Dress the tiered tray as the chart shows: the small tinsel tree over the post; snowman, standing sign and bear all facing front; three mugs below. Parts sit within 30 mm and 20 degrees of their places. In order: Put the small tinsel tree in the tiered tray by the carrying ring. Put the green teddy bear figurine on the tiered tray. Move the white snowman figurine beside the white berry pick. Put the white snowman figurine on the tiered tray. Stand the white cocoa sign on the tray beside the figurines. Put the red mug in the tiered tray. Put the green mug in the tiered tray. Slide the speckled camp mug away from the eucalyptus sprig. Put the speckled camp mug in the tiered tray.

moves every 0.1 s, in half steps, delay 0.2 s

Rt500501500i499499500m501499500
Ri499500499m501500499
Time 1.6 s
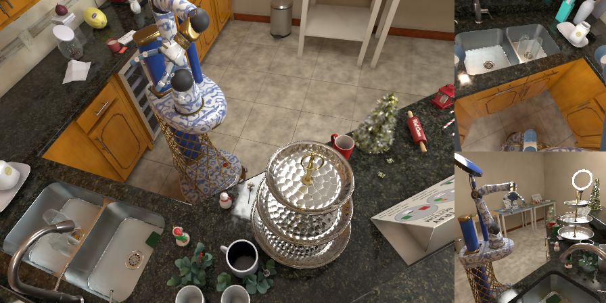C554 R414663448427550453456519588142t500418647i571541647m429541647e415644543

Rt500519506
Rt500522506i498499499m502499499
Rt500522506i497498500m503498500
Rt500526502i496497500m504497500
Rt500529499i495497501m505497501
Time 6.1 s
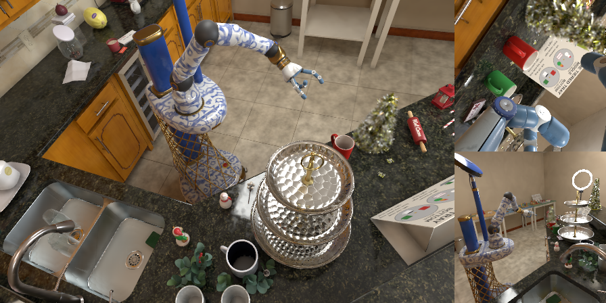C554 R563731484560550438535414464092t500527600i558534647m442534647e463655495

hold
Rt500500499
B502501500
B508504500
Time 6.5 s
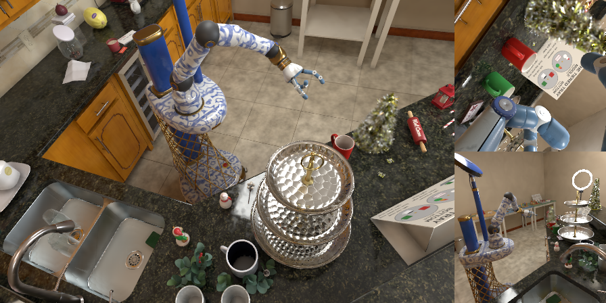C554 R563731484560550438535413464092t500526597i558534647m442534647e463655494

B515509500
Rt500500501 B522513500
B528517500
Rt500500502 B534520500
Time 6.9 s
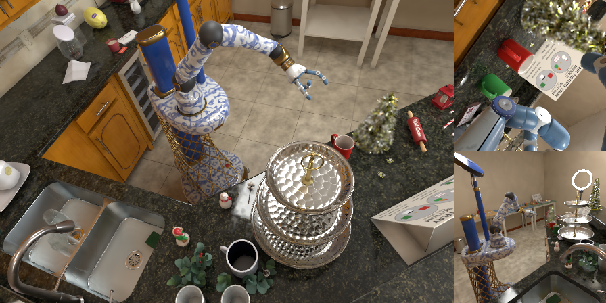C554 R570731482560550438535413464092t500527597i558534647m442534647e470655492

Rt500501502 B538522500
B540523500
B542524500
Rt500499498 B542524500
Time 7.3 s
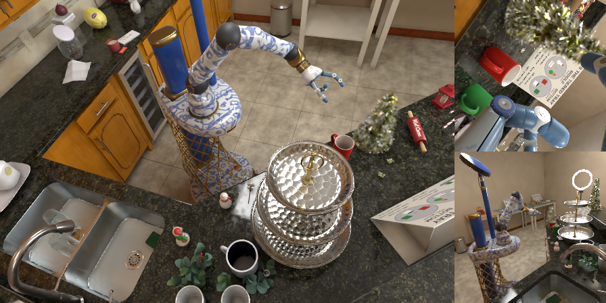C554 R587731475560550438535413464092t500527600i558534647m442534647e488655486

B540523500
Rt500499498 B537521500
B532519500
B526516500
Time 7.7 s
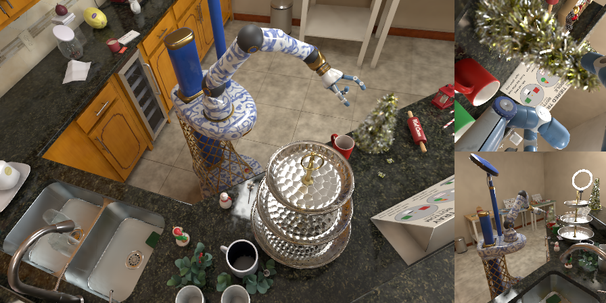C554 R606731468560550438535414464092t500527598i558534647m442534647e506655478

B520512500
B513507500
Rt500500501
hold
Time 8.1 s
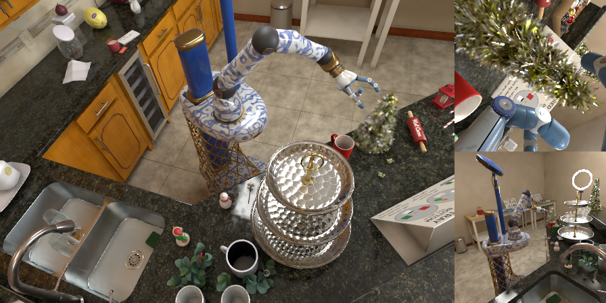C554 R616731464560550438535414464092t500527597i558534647m442534647e516655475

hold
Rt500501502
hold
hold
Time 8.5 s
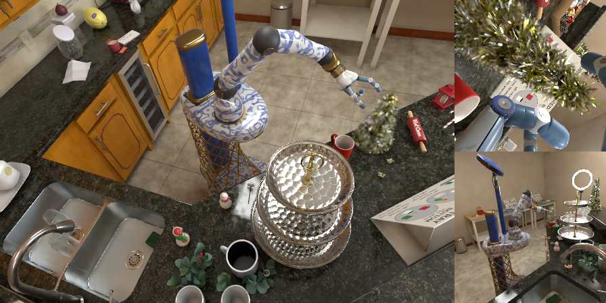C554 R616731464560550438535414464092t500527599i558534647m442534647e517655475

Rt500499498
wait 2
Rt500499499
R501502497t500500499
R510510488
R521518479
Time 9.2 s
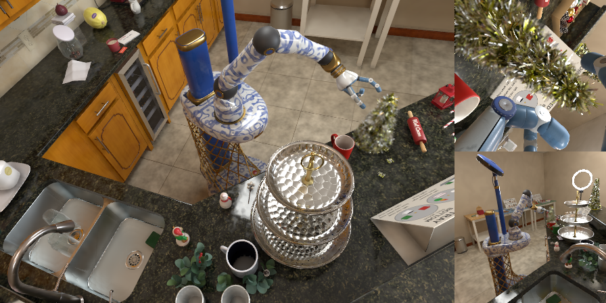C554 R616731464560550438535413464091t500526597i558534647m442534647e517655475

R530524470t500500501
R534528465
R537528462t500501502
R537526462499498498500
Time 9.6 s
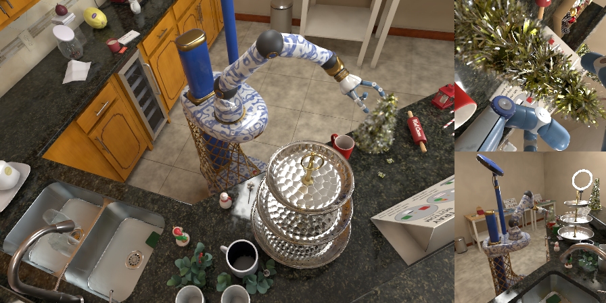C554 R621735459560550438535414464092t500527597i558534647m442534647e522660471

R530522470t500501502
R520516477
R512508488t500499498
hold
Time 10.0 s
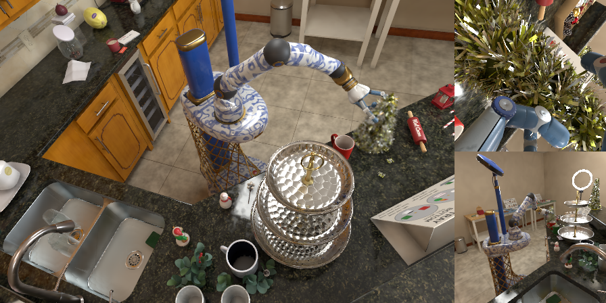C554 R629741451560550438535413465092t500528600i558534647m442534647e526666468

hold
hold
Ri493496500m507496500
Ri485491502m515491502
Ri487492502m513492502
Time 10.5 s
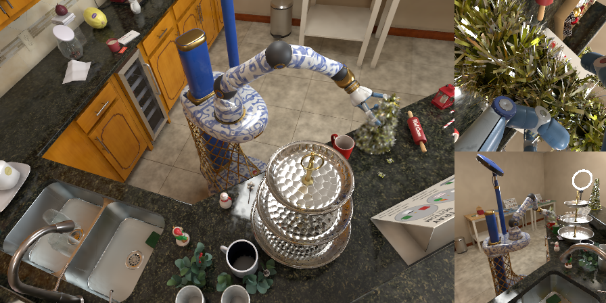C554 R629742451561550438535413465090t500527597i557533647m443533647e527666468

Rt500500501i490494502m510494502
Ri490494502m510494502
Rt500501501i490494501m510494501
Rt500501502i490494501m510494501
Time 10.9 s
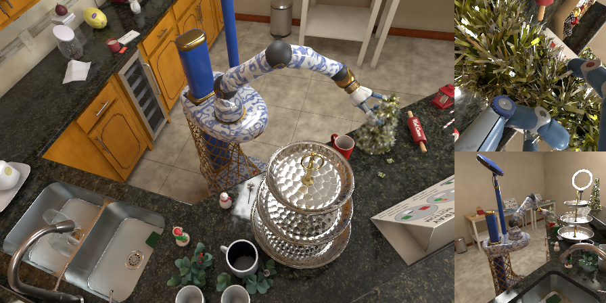C554 R629741451561550438535413465070t500527597i544526649m456526649e527666468

Ri488494500m512494500
Rt500501502
Rt500501502
Rt500501502
Rt500500502
R500500500
R500482500
R497460499
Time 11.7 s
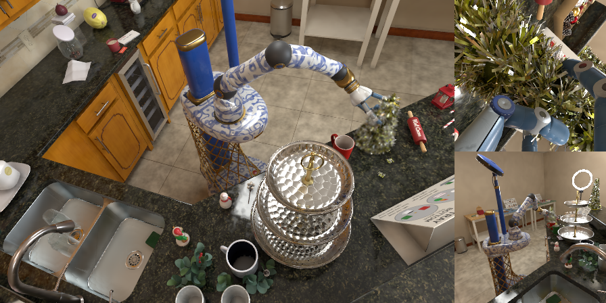C554 R629741451561549438535413465067t500528602i542523651m458523651e526666468

R486432494499502498500
R472414489499506498500e453458508
R451404482496510497500
R434404475494512496500
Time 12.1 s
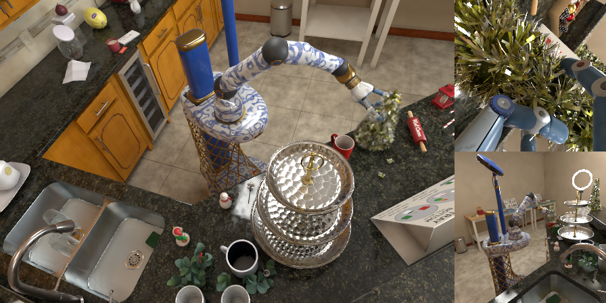C554 R627730450561549437534413465065t500528603i542520651m458520651e519659470

R426404472493514495500
R423406471493516495500
R421408472493516495500
R419410471493514495500
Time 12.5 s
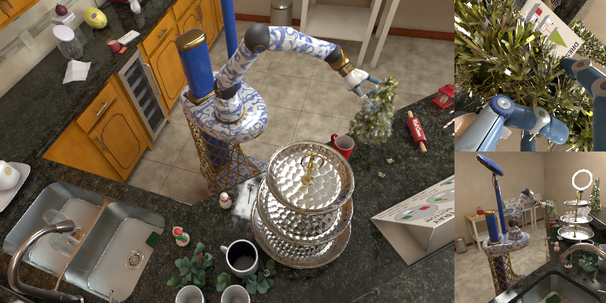C554 R613709445556544430528410466065t500528602i542520651m458520651e502647477

R416412470494514496500
R416412470494516496500
R416412470491518495500
R414414471491516495500
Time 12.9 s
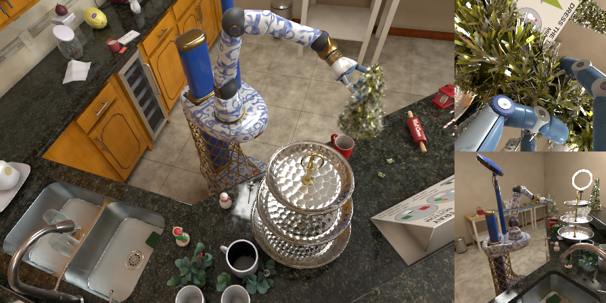C554 R594690438551539423521408468065t500528603i542520651m458520651e484640493

R413416467492516497500
R413414467492516497500
R413414469492516497500
R413414469491516495500
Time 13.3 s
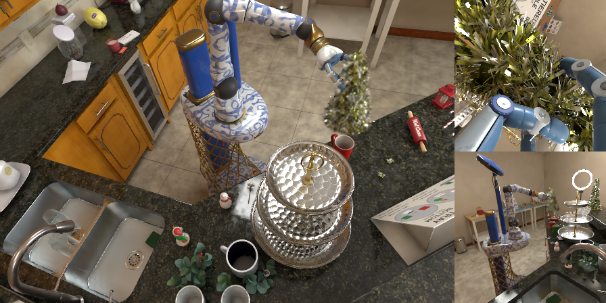C554 R575671432543532416514405471065t500528602i542520651m458520651e470640510

R413414469491516495500
R415416468490516498500
R416416470490516498500
R416414470492516497500e478510524
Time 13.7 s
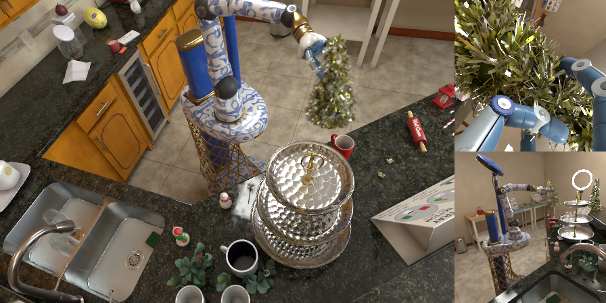C554 R556653426534526410509403476065t500528602i542520651m458520651e461643519

R413414469492516497500
R415418468490516498500
R423424471490514498500
R434434475492512497500
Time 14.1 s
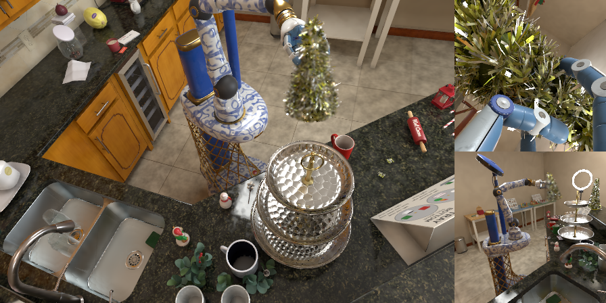C554 R537634419525520405505402481065t500528603i542520651m458520651e456644522

R451452482493510499500
R468468489496508500500
R485484496497504499500
hold
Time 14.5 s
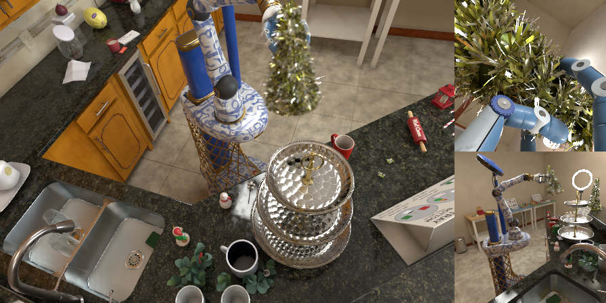C554 R524621414517515403503401485065t500528602i542520651m458520651e455645522

hold
hold
R504500480497500499500
R507500456496500500500
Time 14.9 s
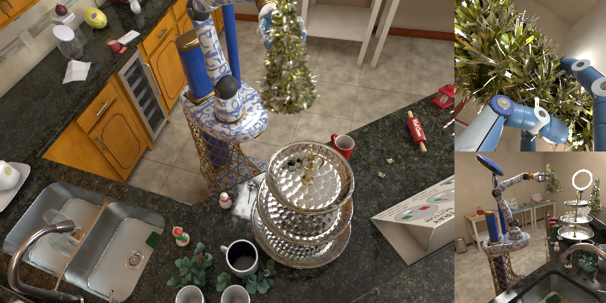C554 R523620414516514402502401486065t500528603i542520651m458520651e455645522

R514502433496500500500
R516502419493500499500
R515502412492500497500
R517500412492500497500
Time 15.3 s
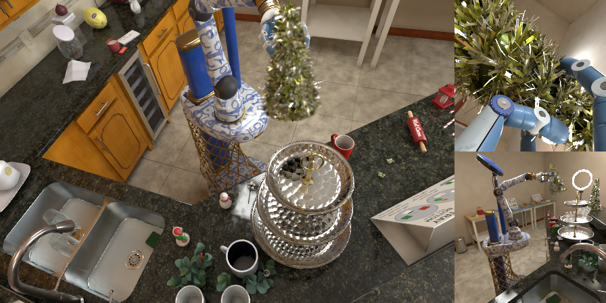C554 R525620403516512402502401489065t500528602i542520651m458520651e461642515

R515500412
R516502414
R514506420500498500500
R512512425501498502500
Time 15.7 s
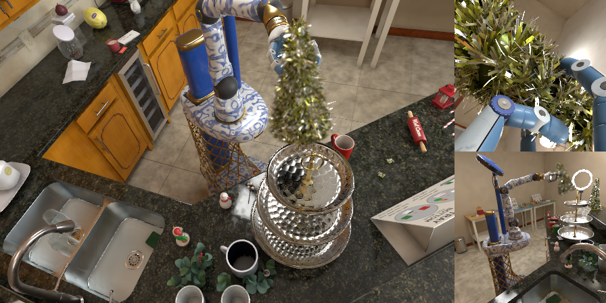C554 R528620384516508402501400492065t500528603i542520651m458520651e469639503

R512520429505500502500
R514528433510500502500
R509540442514500502500
R507550454519500502500
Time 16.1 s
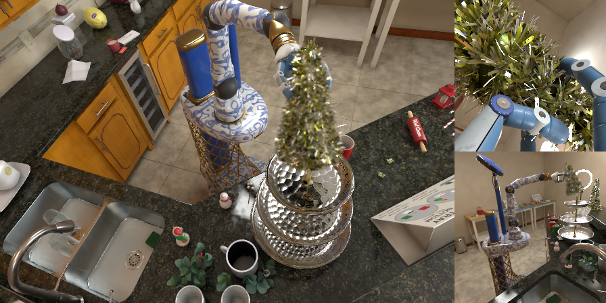C554 R531625366516513402502401487065t500528603i542520651m458520651e476639491

R506552466521500503500
R505552473521500505500
R505550478521500505500
R504544480517500503500
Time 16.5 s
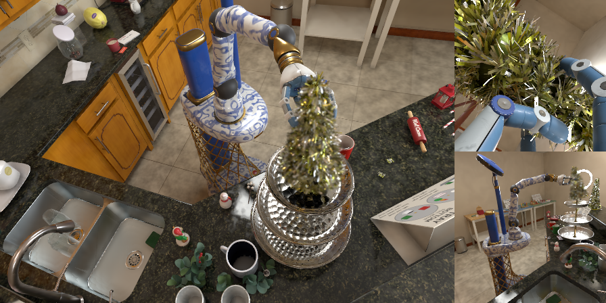C554 R532635358516527405504404474065t500528603i542520651m458520651e481641483

R504538485514500502500
R501532488512500501500
R502526490510500502500
R501520493507500501500
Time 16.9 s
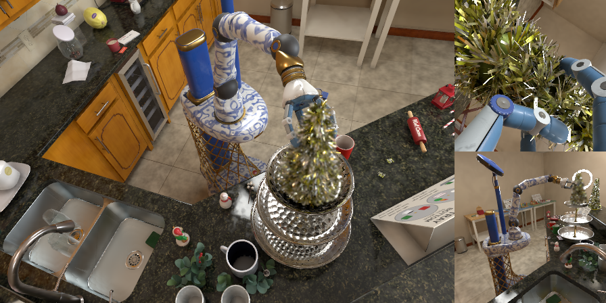C554 R533645354515538409506408462065t500528603i542520651m458520651e483642478

R500510496
hold
R500500500
hold
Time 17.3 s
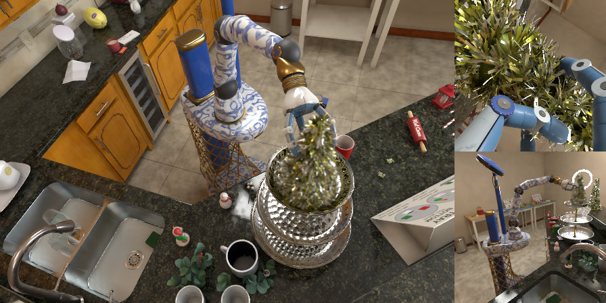C554 R533649353515542411506409458065t500528602i542520651m458520651e483642476

Ri510506500m490506500
Ri515509499m485509499
Ri515509499m485509499
Ri515510498m485510498
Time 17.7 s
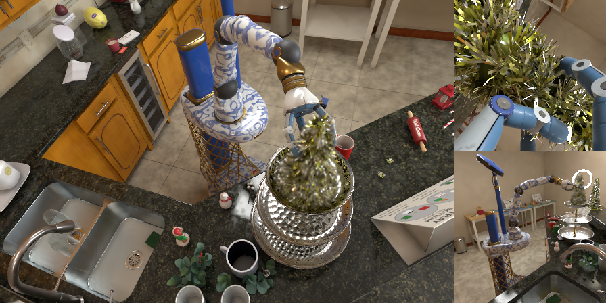C554 R533649353515542411506409458069t500528603i544522651m455522651e484642476

Ri510508497m490508497
Ri506506497m495506497
Ri502503498
Rt500499497
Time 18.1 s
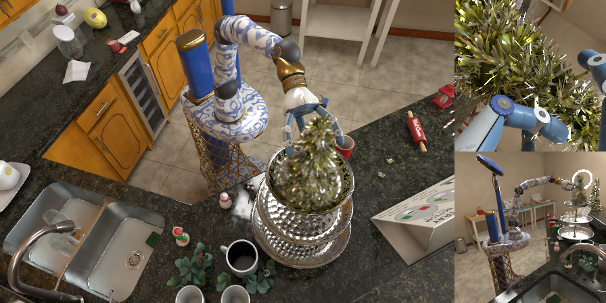C554 R533649353515542411506409458096t500528603i561533649m439533649e483642476

Rt500499498i499501499m500501499
Rt500499497
Rt500499497
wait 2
R496492515
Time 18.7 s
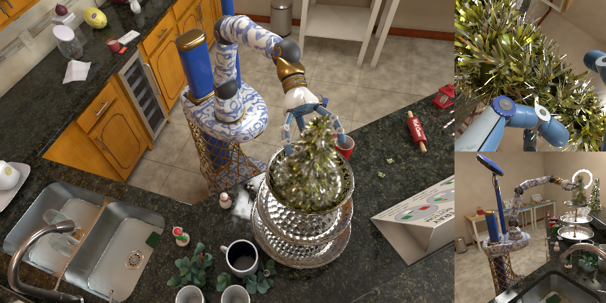C554 R533649353515542411506409458096t500527598i561535647m438535647e483642476

R494484534
R491474554t500501501
R485468565
R480466577t500501502
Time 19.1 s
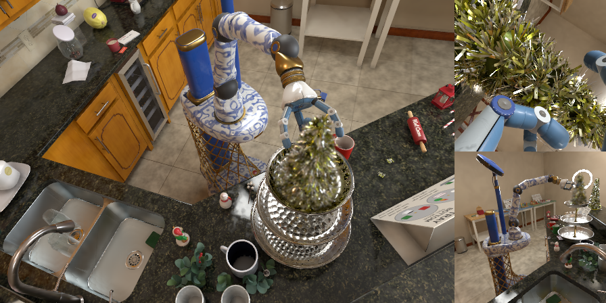C554 R532646359515542410506409458096t500527598i561535647m438535647e481641482

R474466582
R470470579t500499498
R468476571
R475482553
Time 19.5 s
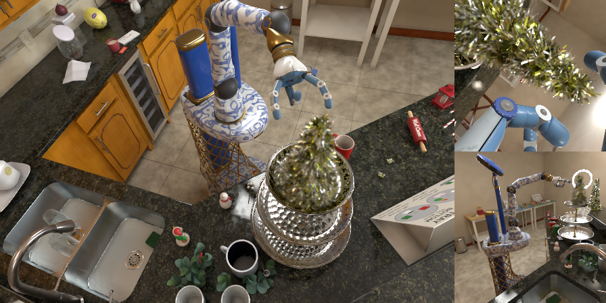C554 R527639377515542410506409459097t500527599i561535647m438535647e473639496

R484488535
R492494515
R497498504
hold
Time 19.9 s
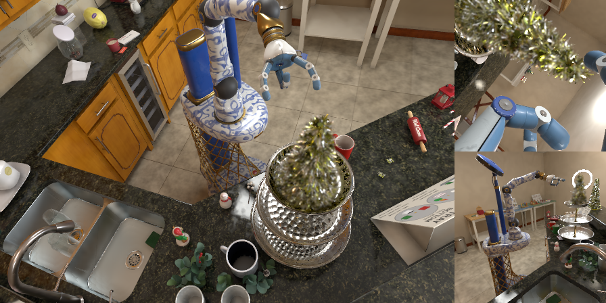C554 R523636385515542410506409459096t500526597i561535647m438535647e469639503

Rt500500501
hold
R489502492500502500500t500501502
R463508471498510501500
R424516446494522501500t500501502
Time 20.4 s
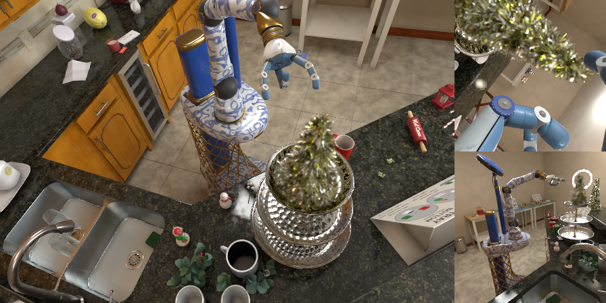C554 R522636385514542410506409458096t500527598i561535647m438535647e469639503

R382524424491534500500e513500494
R339534412489542501500t500499498
R297544415487548502500
R260556429487552504500
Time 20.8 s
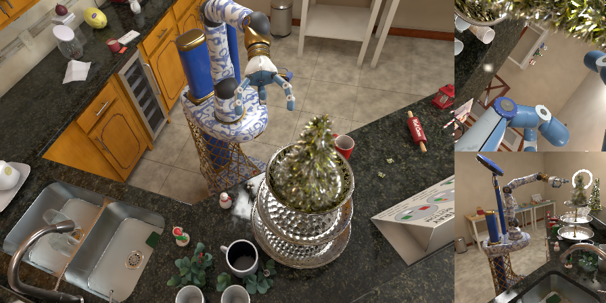C554 R497641370493537407498407463097t500528599i561535647m438535647e471639500

R230568455489552505500t500499499
R211586488494550505500
R206604529499546503500
R222618565503538501500
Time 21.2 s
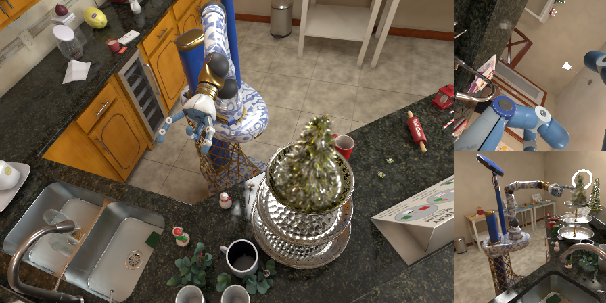C554 R439656360458530414488405472096t500526597i561535647m438535647e471639495

R299604563505512502500t500501501
R414572525508476503500
R493554499511454504500t500501501
R523552502513450500500t500501502
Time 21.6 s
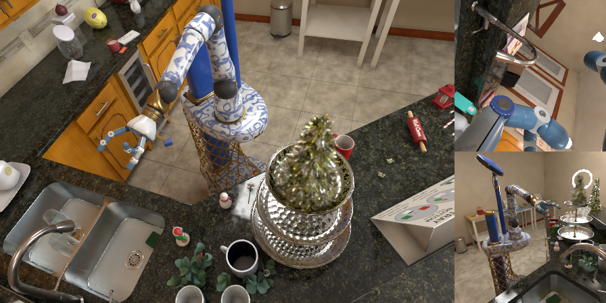C554 R397677371452532418488405470096t500527598i561535647m438535647e467639490

R530556516515452495500
R535558525516456492500
R538552528516460492500t500499498
R540542527515464490500e487502495
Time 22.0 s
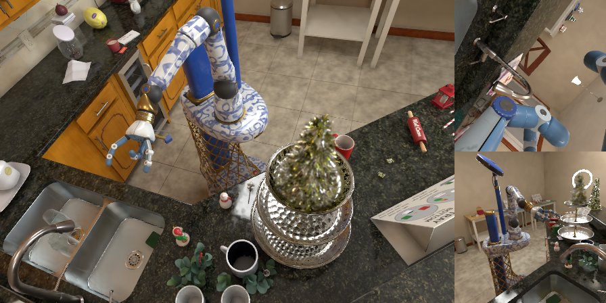C554 R404689373484541410499409458097t500528600i561535647m438535647e465640488

R539530521512472492500
R530520516508478494500t500499499
R519508506505486497500t500500499
R505502502504496498500
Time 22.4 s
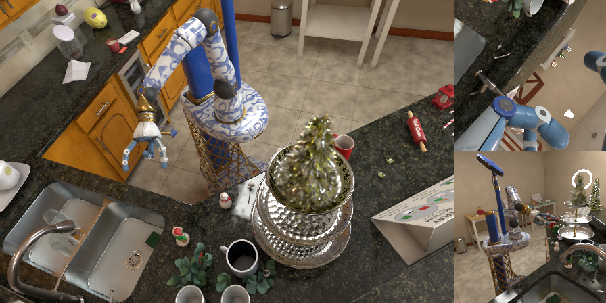C554 R413696378505549413504413451096t500526597i561535647m438535647e464640487

Rt500501500
Rt500500501
Rt500500501
R501506497t500500502
R503524492t500501502
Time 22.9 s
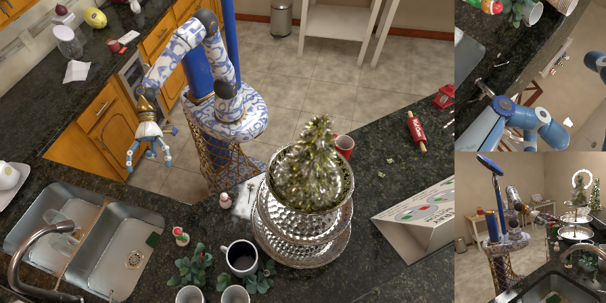C554 R413696378507550414504414450096t500527597i561535647m438535647e464640487

R506546486t500501502
R510572479
R513592476498500501500t500499498
R514606473
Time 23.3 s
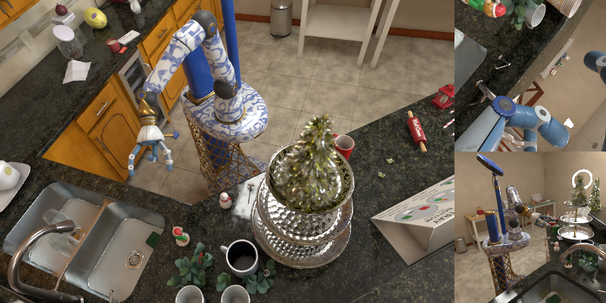C554 R414704376507550414504414450097t500527600i561535647m438535647e461641483

R513614471
R513616471500500500500t500499499
R514612473t500500499
R511602477
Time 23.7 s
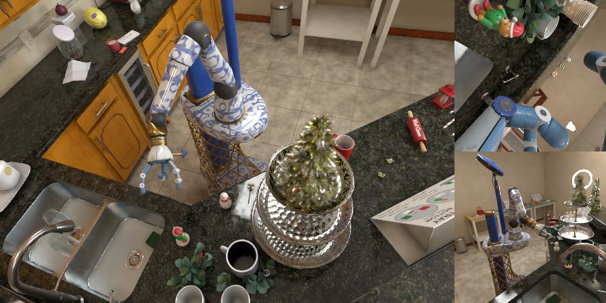C554 R417728370507550414504413450096t500526597i561535647m438535647e454646468

R511584481t500501500
R506558486t500500501
R505534491t500500501
R503516496t500500502
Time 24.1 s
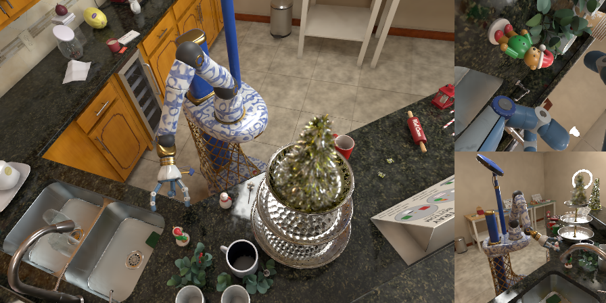C554 R419748365507550414504414450096t500527597i561535647m438535647e448654455

Rt500501502
Rt500501502
hold
Rt500499498i490494501m510494501
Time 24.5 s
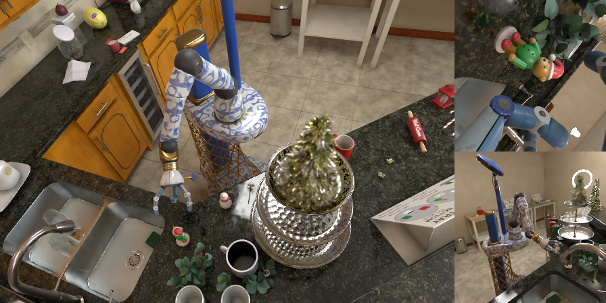C554 R420751364507550414504413450097t500527599i561535647m438535647e448655454

Ri487492502m513492502
Ri487493502m513493502
Rt500499499i490494500m510494500
Rt500500499m507496499
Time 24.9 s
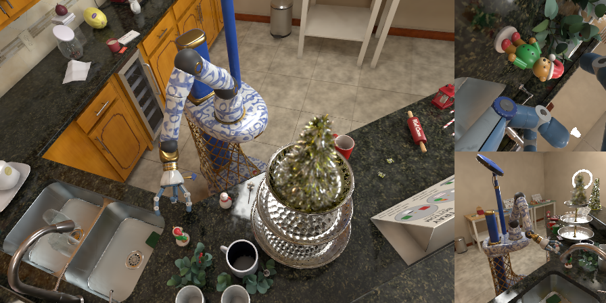C554 R420751364507550414504413450082t500527598i552530648m447530648e448655454

Ri495497499m505497499
Ri497498499m504498499
Rt500500501
hold
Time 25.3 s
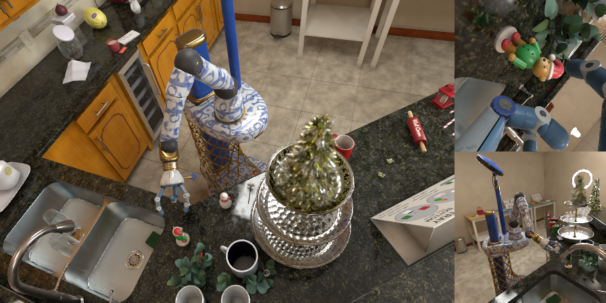C554 R420751364507550414504413450067t500527597i543525647m457525647e448655454

Rt500501502
hold
Rt500501502
Rt500501502
R500502496t500500501
R503510483t500500501
R504520467t500500502
R505526455
R506528453
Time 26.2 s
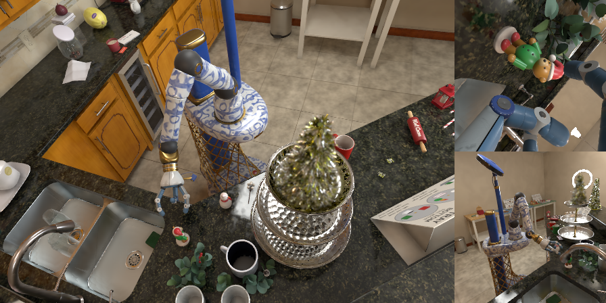C554 R420754360507550414504413450068t500528601i542524647m458524647e448657451

R507528452
R507528454e491530469
R504522462
R501514475
